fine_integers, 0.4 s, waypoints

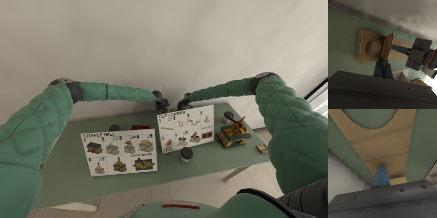R 851 -246 17, 0 44 -90, -100 0 0, 0. L 821 -140 108, 13 -41 -90, 0 -91 42, 2. Base. Camera 149 -16 800, 70 -10 -70, -14 -99 0
85139,-24567,1688,-19668,19662,4607,0,82119,-14044,10800,27070,375,1733,171,0,0,0

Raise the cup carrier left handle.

85075,-24580,1408,-19690,19684,4593,80,82066,-11231,12232,27225,390,1614,29,-2,10,0
